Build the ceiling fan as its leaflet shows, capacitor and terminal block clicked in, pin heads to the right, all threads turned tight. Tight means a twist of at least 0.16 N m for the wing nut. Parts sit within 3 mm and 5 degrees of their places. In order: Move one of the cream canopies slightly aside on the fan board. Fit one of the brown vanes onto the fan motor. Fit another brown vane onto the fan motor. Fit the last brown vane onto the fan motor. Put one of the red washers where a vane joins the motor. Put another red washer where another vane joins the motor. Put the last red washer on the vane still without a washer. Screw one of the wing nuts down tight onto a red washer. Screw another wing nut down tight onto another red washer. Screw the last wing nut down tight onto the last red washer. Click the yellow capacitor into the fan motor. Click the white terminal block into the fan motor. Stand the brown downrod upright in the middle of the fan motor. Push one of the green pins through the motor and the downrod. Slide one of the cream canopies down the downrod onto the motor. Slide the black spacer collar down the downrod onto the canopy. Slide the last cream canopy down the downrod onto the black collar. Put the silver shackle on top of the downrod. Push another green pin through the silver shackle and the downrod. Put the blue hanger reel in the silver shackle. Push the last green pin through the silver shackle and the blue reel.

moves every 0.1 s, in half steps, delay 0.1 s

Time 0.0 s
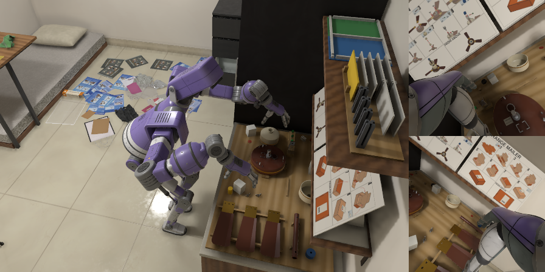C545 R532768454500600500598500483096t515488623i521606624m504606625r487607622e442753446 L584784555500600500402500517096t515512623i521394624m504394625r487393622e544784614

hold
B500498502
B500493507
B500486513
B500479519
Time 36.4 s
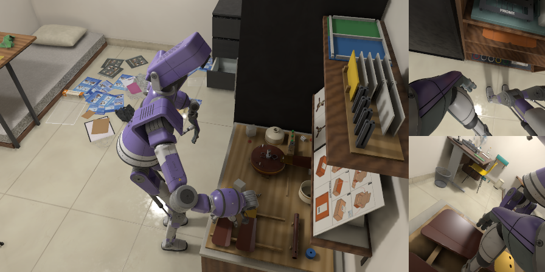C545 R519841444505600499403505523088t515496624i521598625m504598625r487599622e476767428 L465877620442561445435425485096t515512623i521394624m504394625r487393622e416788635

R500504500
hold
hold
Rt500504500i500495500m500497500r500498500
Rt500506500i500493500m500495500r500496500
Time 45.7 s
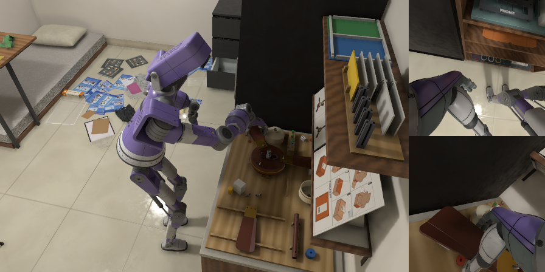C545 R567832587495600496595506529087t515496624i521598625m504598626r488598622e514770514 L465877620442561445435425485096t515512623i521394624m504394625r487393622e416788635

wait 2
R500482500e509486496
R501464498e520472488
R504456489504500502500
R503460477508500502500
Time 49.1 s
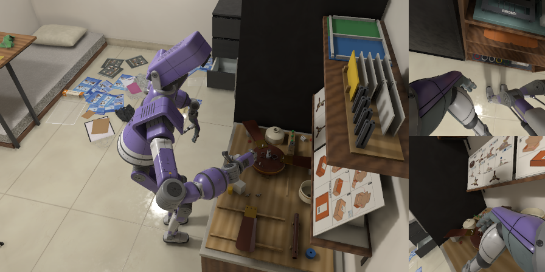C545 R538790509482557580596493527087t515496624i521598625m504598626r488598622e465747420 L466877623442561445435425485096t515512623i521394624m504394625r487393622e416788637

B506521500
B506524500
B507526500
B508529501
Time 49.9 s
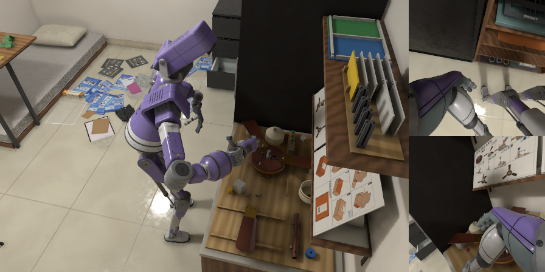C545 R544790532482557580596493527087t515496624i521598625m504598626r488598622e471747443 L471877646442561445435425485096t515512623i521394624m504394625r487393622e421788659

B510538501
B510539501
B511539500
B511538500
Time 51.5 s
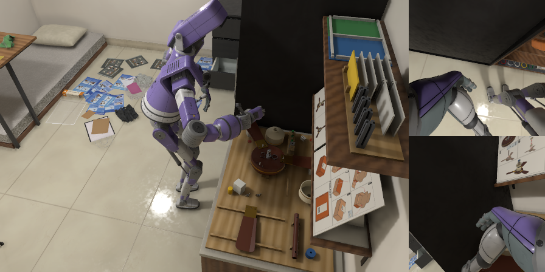C545 R557790588481557580596493527087t515496624i521598625m504598626r488598622e484747499 L484877702443560445435425485096t515512623i521394624m504394625r487393622e434788716

B502506500
hold
hold
hold
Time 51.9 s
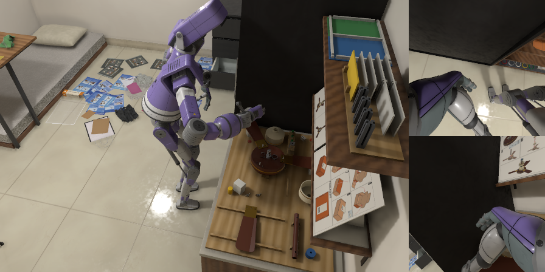C545 R557790590481557580596493527087t515496624i521598625m504598626r488598622e485747502 L485877704443560445435425485096t515512623i521394624m504394625r487393622e435788719

hold
hold
R504508480494500499500t500502500i500498500m500499499
R506516455489502496500m500498499r500499500
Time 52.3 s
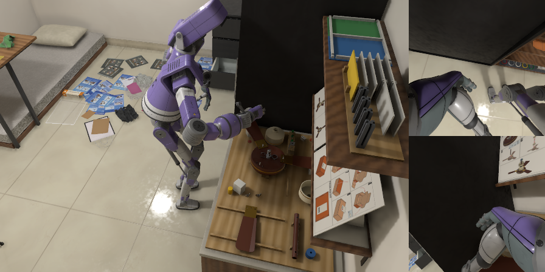C545 R557790590481558580596493527087t515496624i521597625m504598626r488598622e485747502 L484877704443561445435425485096t515512623i521394624m504394625r487393622e435788718

R507526429481504494500m500498500
R509532412473504492500
R510536398467504489500r500499500
R506538396467506489500
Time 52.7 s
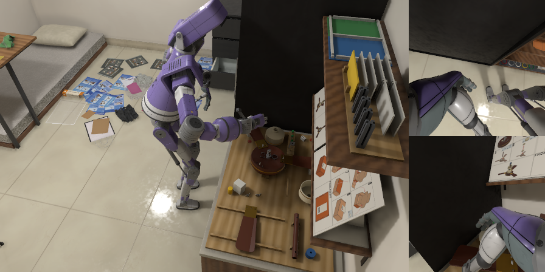C545 R559797573487571569596492526083t515498624i521595625m504596625r488597622e481742500 L484877704443561445435425485096t515512623i521394624m504394625r487393622e435788719

R504536393463510489500
R502534392460512490500
R496532393458512489500
R494532399458512489500
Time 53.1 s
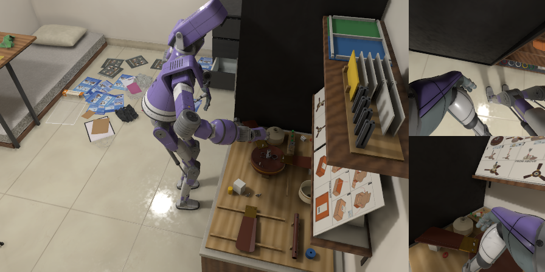C545 R561805549498588548597490521083t515498624i521595625m504596625r488597622e477732499 L484877704443561445435425485096t515512623i521394624m504394625r487393622e435788719

R492526414464512492500
R492520432472510494500
R492516439475510496500e503464504
R492514443477508497500e504472502
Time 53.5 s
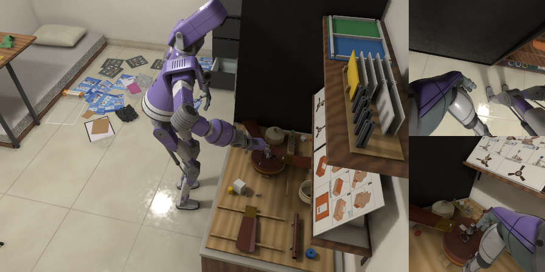C545 R560811530507597524598489516083t515498624i521595625m504596625r488597622e475724499 L484877704443561445435425485096t515512623i521394624m504394625r487393622e435788719

R491512454481506497500e489496499
R492510459486508497500e478512495
R496510461486508497500e477516497
R495510463486506497500
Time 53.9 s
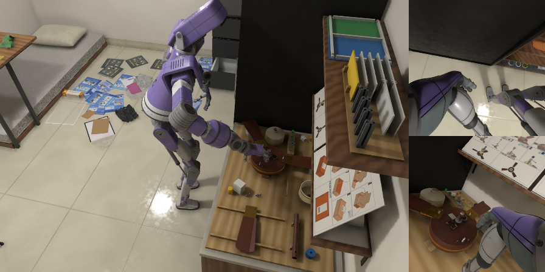C545 R558813520511599511599488512083t515498624i521595625m504596625r488597622e473722499 L484876704443561445435425485096t515512623i521394624m504394625r487393622e435788719

R494512460483508498500
R492512452480510498500
R489516437479512497500
R483520418476514498500
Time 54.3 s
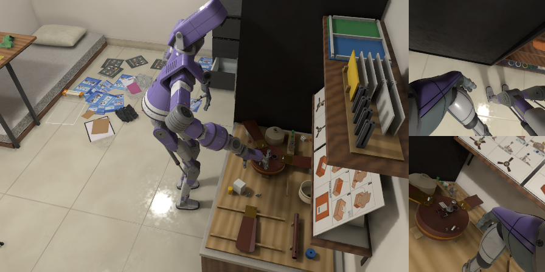C545 R557816510513599498599487507083t515498624i521595625m504596625r488597622e470725499 L484877704443561445435425485096t515512623i521394624m504394625r487393622e435788719

R480524403474516502500
R478526395475518505500
R477530392479518505500
R480530391483516507500
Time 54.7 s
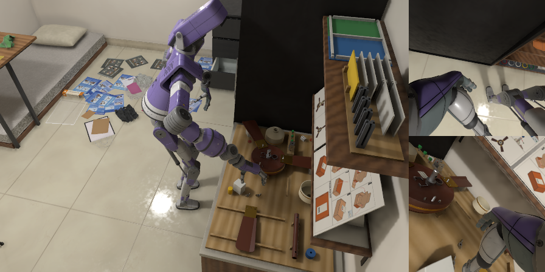C545 R553821488510597479599489497083t515498624i521595625m504596625r488597622e468728499 L484877704443561445435425485096t515512623i521394624m504394625r487393622e435788719

R481530389488514509500
R481530389493512510500
R486524413496510507500
R492514448
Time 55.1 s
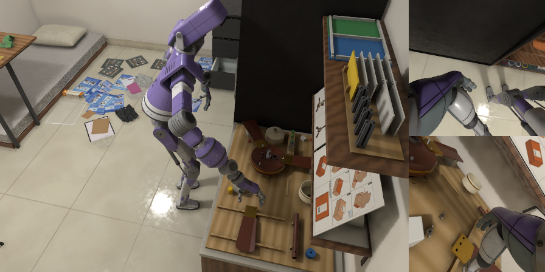C545 R548828464502596471599494488083t515498624i521595625m504596625r488597622e472731499 L484877704443561445435425485096t515512623i521394624m504394625r487393622e435788719

R497508469500502504500
R498506474
R498508474501502503500
R499506472501502503500
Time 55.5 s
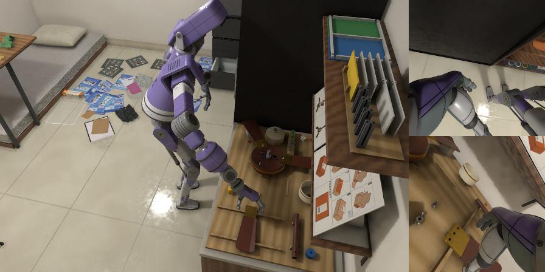C545 R547830457499596471599497486083t515498624i521595625m504596625r488597622e475734499 L484877704443561445435425485096t515512623i521394624m504394625r487393622e435788719

R496508473503502504500
R496508470
R496510466503500504500
R496510466503500504500
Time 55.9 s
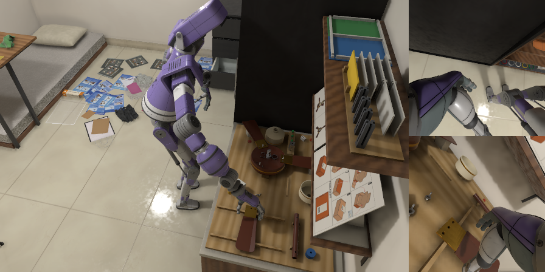C545 R547832451496596472599499483083t515498624i521595625m504596625r488597622e477738499 L484877704443561445435425485096t515512623i521394624m504394625r487393622e435788719

R497506480
hold
R500500500
hold
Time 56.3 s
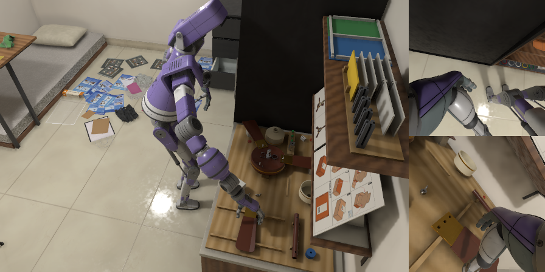C545 R546833447495596473599500483083t515498624i521595625m504596625r488597622e479741500 L484877704443561445435425485096t515512623i521394624m504394625r487393622e435788719

R501504498
R499518497
R498532495
R498536495
R498536495
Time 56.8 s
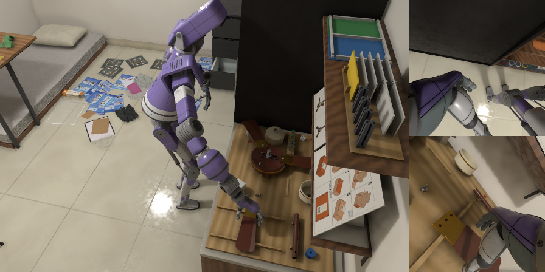C545 R546836447495596473599500483083t515498624i521595625m504596625r488597622e480745500 L484877704443561445435425485096t515512623i521394624m504394625r487393622e435788719

R498530495
R499522497
R498512499
hold
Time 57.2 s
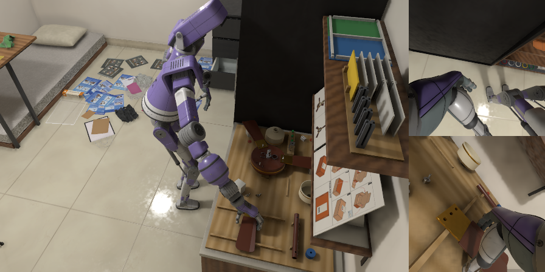C545 R546843446495596473599500484083t515498624i521595625m504596625r488597622e481752502 L484877704443561445435425485096t515512623i521394624m504394625r487393622e435788719

R500500500
hold
Rt502511501
Rt502516502
Rt501514501
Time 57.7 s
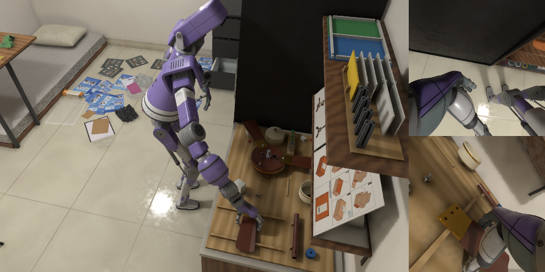C545 R546843446495596473599500483078t516503625i521595625m504596625r488597622e481753502 L484877704443561445435425485096t515512623i521394624m504394625r487393622e435788719

Rt501515500
Rt501515500
Rt500515499
Rt499515499
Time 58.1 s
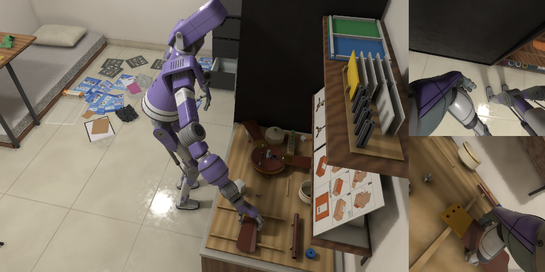C545 R546843446495596473599500483066t518517626i521598625m504597625r488597622e481753502 L484877704443561445435425485096t515512623i521394624m504394625r487393622e435788719

Rt498515499
Rt497515498
Rt498513498
Ri500495501m500496500r500496500
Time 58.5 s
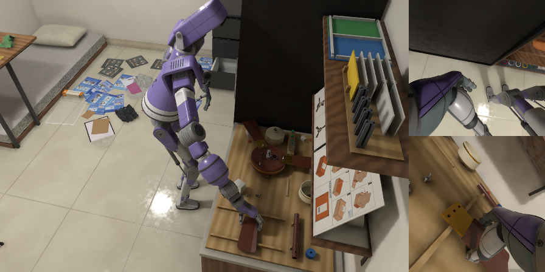C545 R546843446495596473599500483065t516520626i521600624m504598625r488599621e481753502 L484877704443561445435425485096t515512623i521394624m504394625r487393622e435788719

hold
hold
R503476504
R507454508
R517454518500502500500
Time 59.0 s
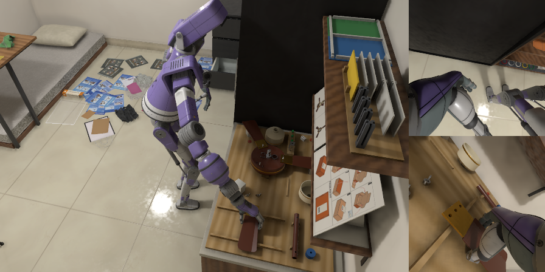C545 R546840446495596472599500484065t516519626i521599624m504598625r487599621e481751502 L485877704443561445435425485096t515512623i521394624m504394625r487393622e435788719

R528468533
R534474539500504500500
R535474540500506500500
R531472544500506500500
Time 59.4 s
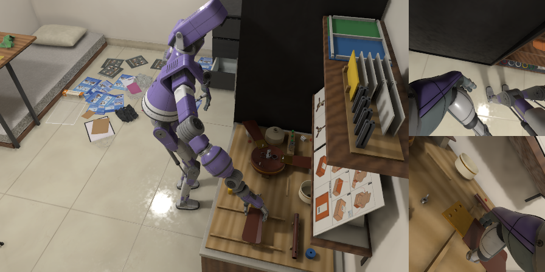C545 R552833453494596473598500482065t516519626i521599624m504598625r487599621e480742500 L484877704443561445435425485096t515512623i521394624m504394625r487393622e435788719

R527470547500508500500
R521468553500510500500
R516462559498514499500
R505462575497520501500
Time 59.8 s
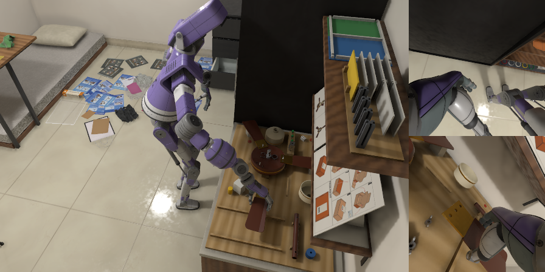C545 R557826464492596473597501475065t516519626i521599624m504598625r487599621e479738499 L484877704443561445435425485096t515512623i521394624m504394625r487393622e435788719

R494462595497526501500
R487468611497530501500
R482484618497530501500
R482500609498528504500
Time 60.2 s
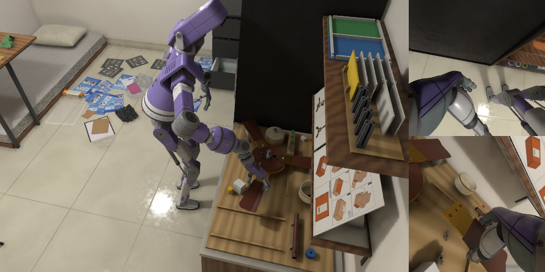C545 R555819485487595472590500457065t516519626i521599624m504598625r487599621e476733499 L484877704443561445435425485096t515512623i521394624m504394625r487393622e435788719

R486510593498524504500
R490516577499518502500
R491520570501516503500
R494522565501514503500
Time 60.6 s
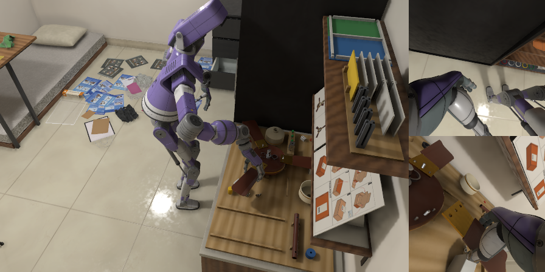C545 R552821504482595474582499443065t516519626i521599624m504598625r487599621e480738500 L484877704443561445435425485096t515512623i521394624m504394625r487393622e435788719

R496520553499512502500
R498514533499508502500
R500506513
hold
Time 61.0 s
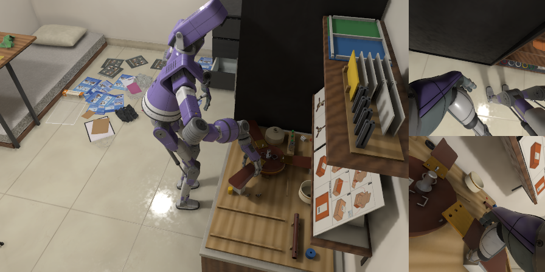C545 R551824514479594475577500436065t516519626i521599624m504598625r487599621e486746502 L485877704443561445435425485096t515512623i521394624m504394625r487393622e435788719

R500498500
hold
R500502500
R500508500499500502500
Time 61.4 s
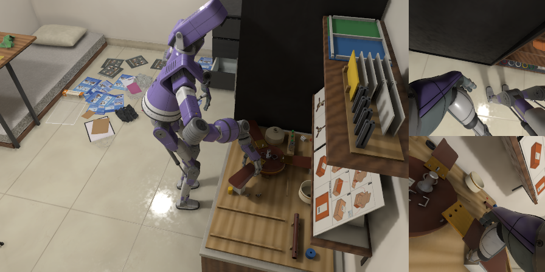C545 R551824514479594475577500436065t516519626i521599624m504598625r487599621e486746502 L484877704443561445435425485096t515512623i521394624m504394625r487393622e435788719

R500512500
R500512500
R500512500
R500510500
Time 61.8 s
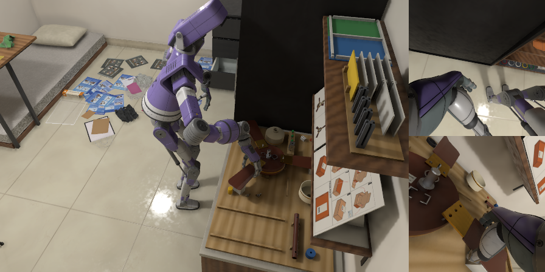C545 R551827514478594475577501436065t516519626i521599624m504598625r487599621e487747502 L484877704443561445435425485096t515512623i521394624m504394625r487393622e435788719

R500510500
R500510500
R500512500
R500512500
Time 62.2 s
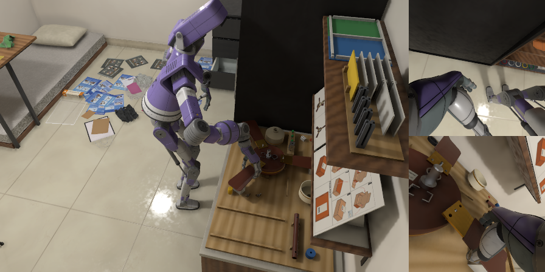C545 R551829514478594475577501436065t516519626i521599624m504598625r487599621e487748502 L484877704443561445435425485096t515512623i521394624m504394625r487393622e435788719

R500512500
R500510500
R500510500
R500508500
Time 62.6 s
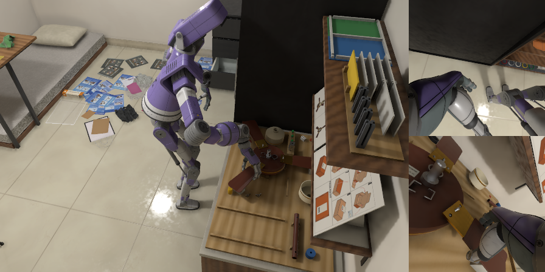C545 R551832514478594475577501436065t516519626i521599624m504598625r487599621e487750503 L484877704443561445435425485096t515512623i521394624m504394625r487393622e435788719

R500504500
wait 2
Rt500496498i500502500m500508499r500505499
Rr500507498
Rm500508499r500508498
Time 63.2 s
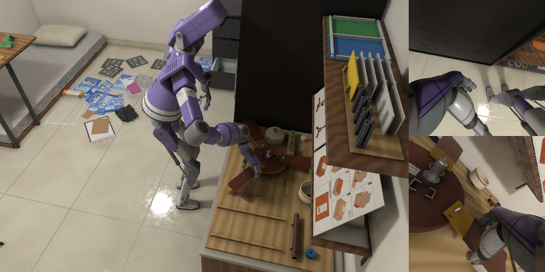C545 R551832514478594475577501436066t516519626i521600624m504599625r487600621e488750503 L484877704443561445435425485096t515512623i521394624m504394625r487393622e435788719

Ri500501500m500505500r500504500
Ri500502500r500500501
Rr500499501
Ri500500501m500501500r500500501
hold
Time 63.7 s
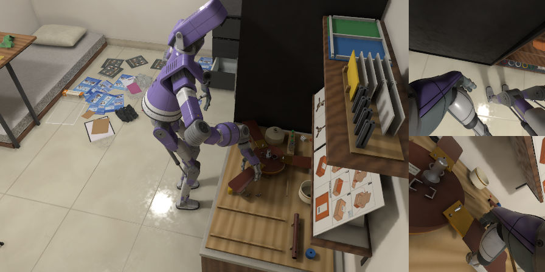C545 R551832514478594475577501436076t516516624i521604624m504609624r487606620e488750503 L484877704443561445435425485096t515512623i521394624m504394625r487393622e435788719

Ri500501500
Ri501505498r500502500
Ri501507497
Ri500504499r500502500
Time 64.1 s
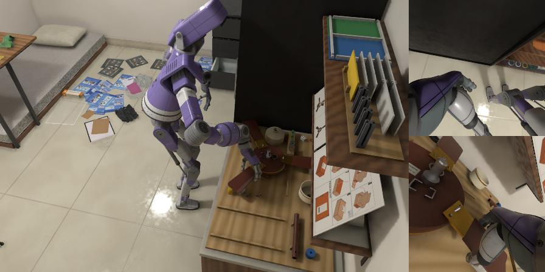C545 R551832514478594475577501436077t516515624i521605624m504609624r487607621e488750503 L484877704443561445435425485096t515512623i521394624m504394625r487393622e435788719

R500498500i500499501
R503484504
R504468505i500499500
R504464505
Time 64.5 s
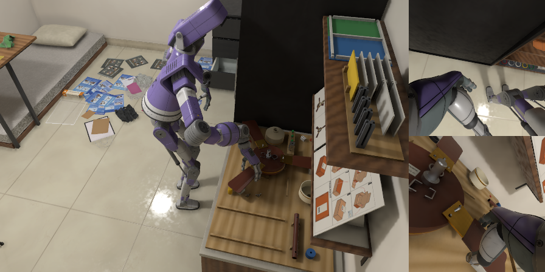C545 R551831514478594475577501436078t516516624i521608624m504609624r487609621e488750503 L484877704443561445435425485096t515512623i521394624m504394625r487393622e435788719

R504468505
R502482501
R500494500i500503499
hold
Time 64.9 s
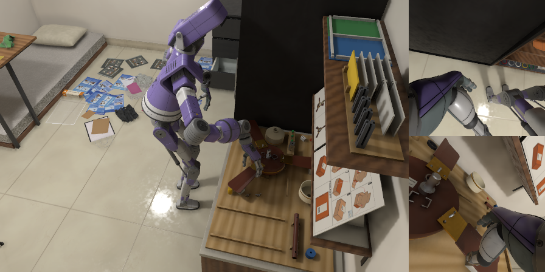C545 R552825515478594475577501436076t516516624i521604625m504609624r487609621e487747502 L484877704443561445435425485096t515512623i521394624m504394625r487393622e435788719

Ri500504498
hold
Rt500497501i499501500m500493501r500499500
Rt500489501i497502499m500467497r500480501
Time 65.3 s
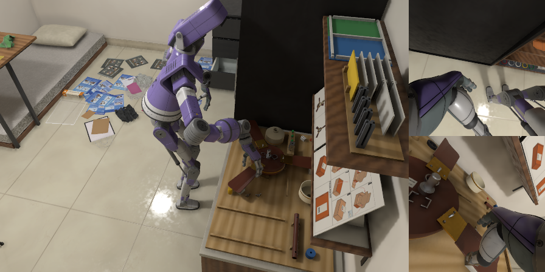C545 R552825515478594475577501436077t516515624i521606624m504609624r487609621e487747502 L484877704443561445435425485096t515512623i521394624m504394625r487393622e435788719

Rt499480500i495501499m501444477r501449489
Rt499477498i495499500m502446459r502435460
Rt500483498m502469456r502456449
Rr502482462
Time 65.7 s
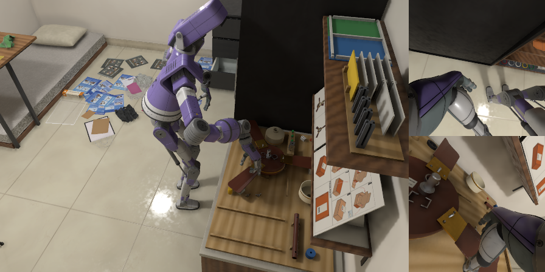C545 R552825515478594475577501436068t515497625i516607623m505554603r488557608e487747502 L484877704443561445435425485096t515512623i521394624m504394625r487393622e435788719

hold
Rm500500496r501499493
R501498503502502501500t500502501i500497501r500501495
R500492513504504497500t500508501i500492502r500501497
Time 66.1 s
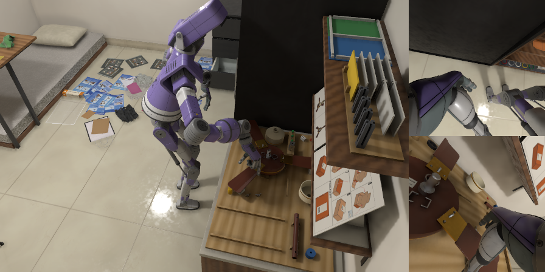C545 R552825515478594475577501436072t515488623i515606624m506544575r490539569e487747502 L484877704443561445435425485096t515512623i521394624m504394625r487393622e435788719

R500484530509508491500t500512501i500489501e504492500
R498476549514514487500t500513501i500487500e505490498
R498472563517518482500i500488494
R498478567517518482500i500487486
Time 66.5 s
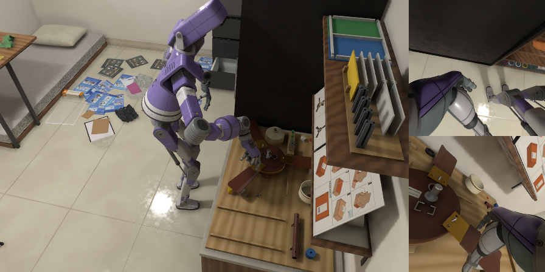C545 R552821521482597482573501432055t515499626i515593625m506544574r490540566e488746502 L484877704443561445435425485096t515512623i521394624m504394625r487393622e435788719

R499484565517516482500t500501497i501489483
R500492559516514484500t500505493i501491488
R499498552513514484500t500510486i501491495
R498506558514516483500t500511484i500496500
